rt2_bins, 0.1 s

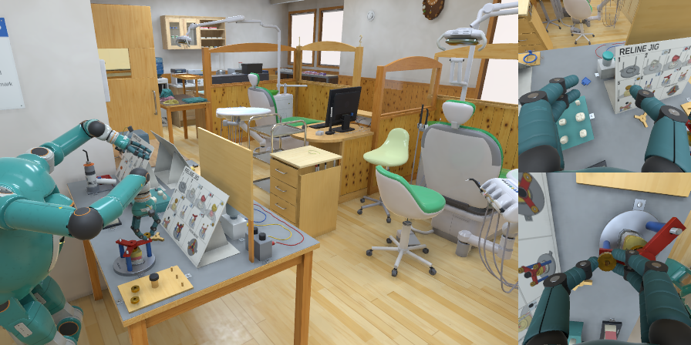R 468 -148 106, 2 0 -100, -90 -44 -1, 16, tips 0 -16 145, 12 18 146, -12 17 146. L 484 215 314, 82 -5 -57, -3 -100 5, 73, tips 0 46 145, 12 -45 147, -12 -44 147. Base. Camera 549 -1422 801, 26 90 -35, 96 -28 -1

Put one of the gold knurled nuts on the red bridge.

0 128 128 128 129 128 89 253 128 128 128 128 128 128 128 128 128 128 128 128 128 128 128 106 128 128 128 128 128 128 128 128 128 128 128 128
